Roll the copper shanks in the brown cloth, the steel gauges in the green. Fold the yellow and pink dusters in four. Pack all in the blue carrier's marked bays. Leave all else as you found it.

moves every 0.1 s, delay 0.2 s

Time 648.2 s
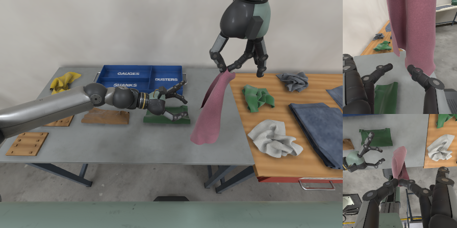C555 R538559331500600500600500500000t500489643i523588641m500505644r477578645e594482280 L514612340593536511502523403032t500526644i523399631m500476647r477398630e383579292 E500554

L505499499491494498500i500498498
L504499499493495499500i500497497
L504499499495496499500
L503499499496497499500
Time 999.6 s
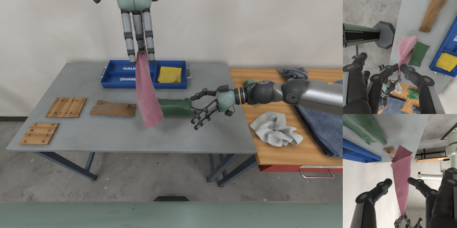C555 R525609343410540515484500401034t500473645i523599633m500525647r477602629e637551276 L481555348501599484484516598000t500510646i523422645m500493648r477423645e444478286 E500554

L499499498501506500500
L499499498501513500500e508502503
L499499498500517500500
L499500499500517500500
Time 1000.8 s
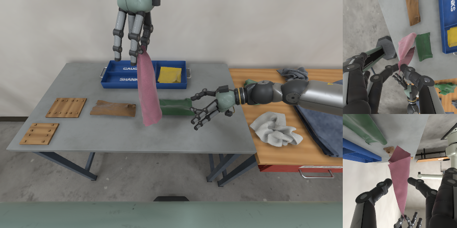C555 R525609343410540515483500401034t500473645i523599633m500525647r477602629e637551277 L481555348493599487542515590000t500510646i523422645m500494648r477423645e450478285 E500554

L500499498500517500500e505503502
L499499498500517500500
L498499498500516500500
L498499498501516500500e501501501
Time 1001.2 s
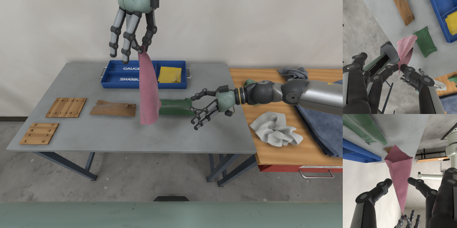C555 R525609343410540515484500401034t500473645i523599633m500525647r477602629e637551277 L481555348489599489564515576000t500510646i523422645m500494648r477423645e452478284 E500554

L499499498501516500500
L499500498500516500500
L499499498500516500500e500501502
L499499498500515499500
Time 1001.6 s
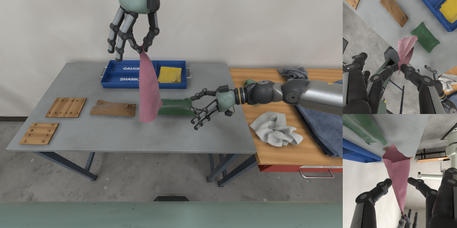C555 R525609343410540515484500401034t500473645i523599633m500525647r477602629e637551277 L481555348487599493580515558000t500510646i523422645m500493648r477423645e452477284 E500554

L499500499500515499500
L498500498500517500500
L499499498500518500500e499501501
L499499498500518500500
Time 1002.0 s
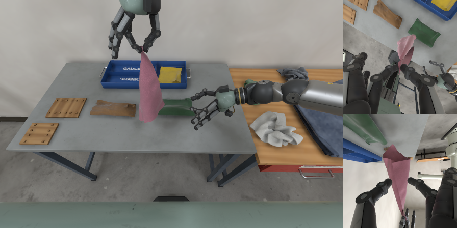C555 R525609343410540515484500401034t500473645i523599633m500525647r477602629e637551276 L481555348486599496592515537000t500510646i523422645m500494648r477423645e450477283 E500554

L499500498500518500500e496501502
L498500498500518500500
L498499498500518499500e495500501
L498499498500519499500e493502504
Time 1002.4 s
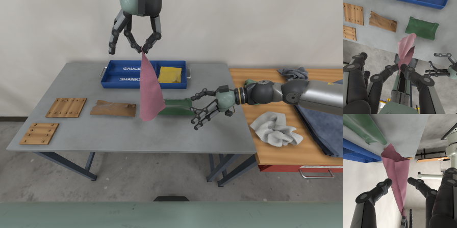C555 R525609343410540515484500401034t500473645i523599633m500525647r477602629e637551277 L481555348485599500598515510000t500510646i523422645m500494648r477423645e449476282 E500554

L499499498500519500500
L499499499500518500500
L499500498500517500500e494500501
L499500498501518499500e490502505
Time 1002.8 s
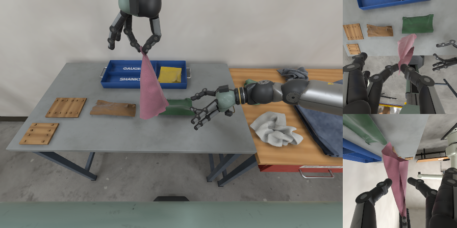C555 R525609343410540515484500401034t500473645i523599633m500525647r477602629e637551276 L481555348486599504597515481000t500510646i523422645m500494648r477423645e446476282 E500554

L498499499500517499500
L497499498500516500500
L499499498500516500500e494501501
L499499498500515500500e491504506
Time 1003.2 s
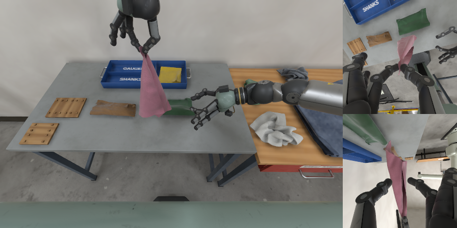C555 R525609343410540515483500401034t500473645i523599633m500525647r477602629e637551277 L481555348487599507589514457000t500510646i523422645m500493648r477423645e442475282 E500554

L499499499500514500500
L498500499500513500500
L498499498500511499500
L499499498500510499500
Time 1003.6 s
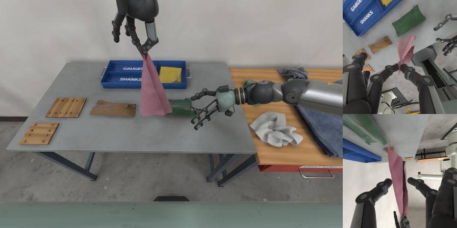C555 R525609343410540515484500401034t500473645i523599633m500525647r477602629e637551277 L481555348489599510577515438000t500510646i523422645m500493648r477423645e439476282 E500554

L499499498500508500500
L498499498500506500500
L499499499501505500500
L499500499501503500500
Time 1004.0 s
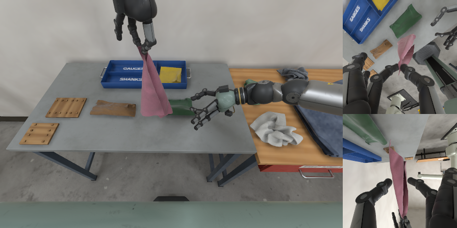C555 R525609343410540515484500401034t500473645i523599633m500525647r477602629e637551277 L481555348491599511568514428000t500510646i523422645m500493648r477423645e437475281 E500554

hold
hold
hold
hold
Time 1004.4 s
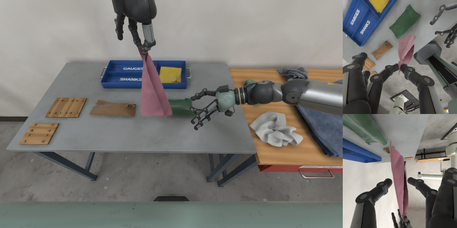C555 R525609343410540515483500401034t500473645i523599633m500525647r477602629e637551277 L481555348491599512565515425000t500510646i523422645m500493648r477423645e436475281 E500554

hold
L498499499
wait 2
L499499499500501500500
hold
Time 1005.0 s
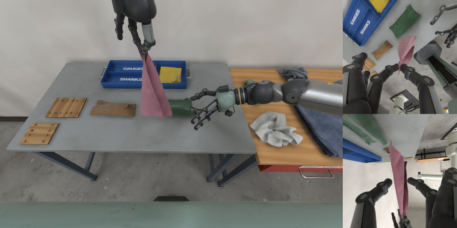C555 R525609343410540515484500401034t500473645i523599633m500525647r477602629e637551277 L481555348491599512565515425000t500510646i523422645m500493648r477423645e436475281 E500554

hold
hold
hold
hold
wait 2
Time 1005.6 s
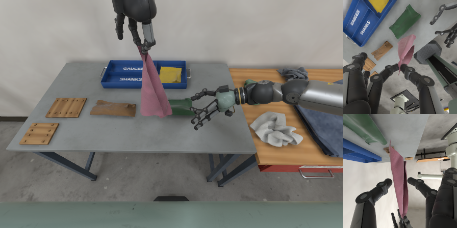C555 R525609343410540515484500401034t500473645i523599633m500525647r477602629e637551277 L481555348491599512564515425000t500510646i523422645m500493648r477423645e436475281 E500554

hold
hold
hold
hold
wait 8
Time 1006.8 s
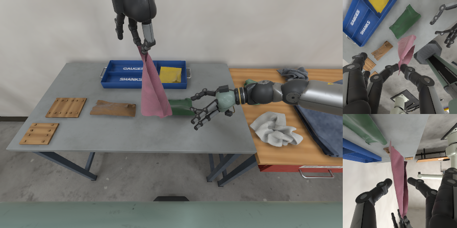C555 R525609343410540515484500401034t500473645i523599633m500525647r477602629e637551277 L481555348491599512564515425000t500510646i523422645m500493648r477423645e436475281 E500554

hold
hold
hold
hold
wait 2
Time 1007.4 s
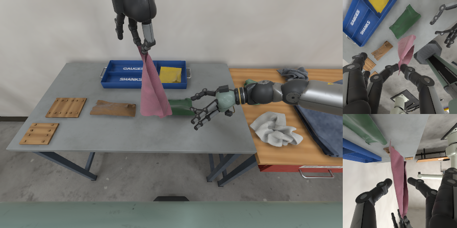C555 R525609343410540515484500401034t500473645i523599633m500525647r477602629e637551277 L481555348491599512564515425000t500510646i523422645m500493648r477423645e436475281 E500554

hold
hold
hold
hold
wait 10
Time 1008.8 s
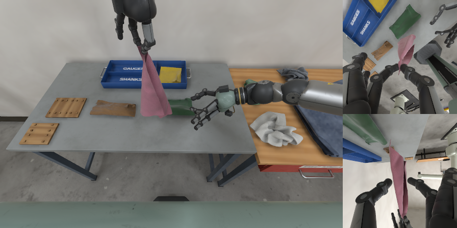C555 R525609343410540515484500401034t500473645i523599633m500525647r477602629e637551277 L481555348491599512564515425000t500510646i523422645m500493648r477423645e436475281 E500554

hold
hold
hold
hold
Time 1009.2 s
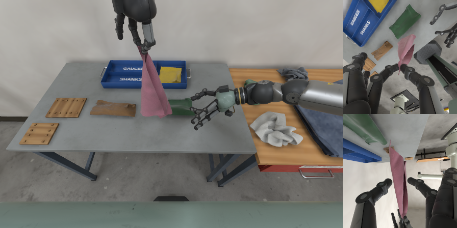C555 R525609343410540515484500401034t500473645i523599633m500525647r477602629e637551277 L481555348491599512564515425000t500510646i523422645m500493648r477423645e436475281 E500554

hold
hold
hold
hold
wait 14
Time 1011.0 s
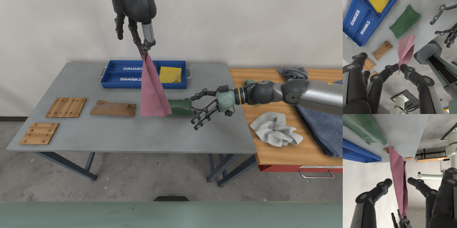C555 R525609343410540515484500401034t500473645i523599633m500525647r477602629e637551277 L481555348491599512564515425000t500509646i523422645m500493648r477423645e436475281 E500554

hold
hold
hold
hold
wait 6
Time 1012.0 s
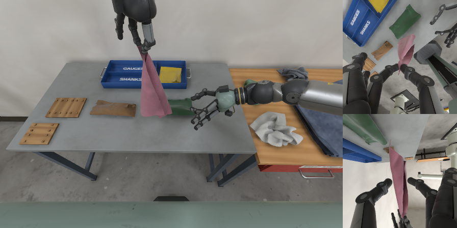C555 R525609343410540515484500401034t500473645i523599633m500525647r477602629e637551277 L481555348491599512564515425000t500509646i523422645m500493648r477423645e436475281 E500554

hold
hold
hold
hold
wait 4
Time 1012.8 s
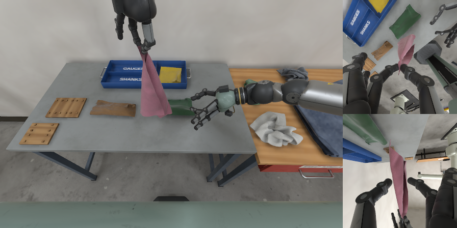C555 R525609343410540515484500401034t500473645i523599633m500525647r477602629e637551277 L481555348491599512564515425000t500509646i523422645m500493648r477423645e436475281 E500554

hold
hold
hold
hold
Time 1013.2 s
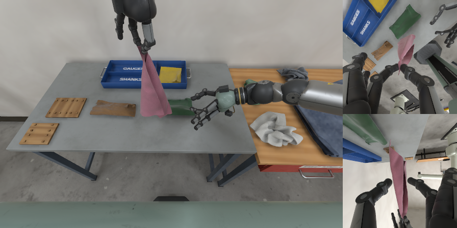C555 R525609343410540515484500401034t500473645i523599633m500525647r477602629e637551277 L481555348491599512564515425000t500509646i523422645m500493648r477423645e436475281 E500554

hold
hold
hold
hold
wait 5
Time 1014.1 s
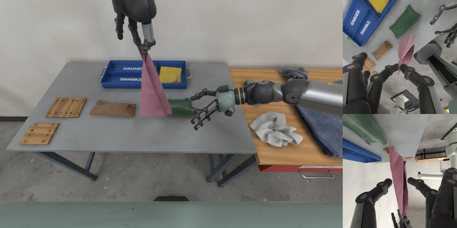C555 R525609343410540515484500401034t500473645i523599633m500525647r477602629e637551277 L481555348491599512564515425000t500509646i523422645m500493648r477423645e436475281 E500554

hold
hold
hold
hold
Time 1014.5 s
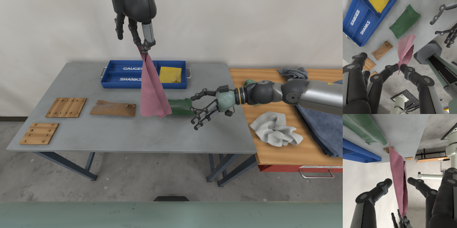C555 R525609343410540515484500401034t500473645i523599633m500525647r477602629e637551277 L481555348491599512564515425000t500509646i523422645m500493648r477423645e436475281 E500554

hold
hold
hold
hold
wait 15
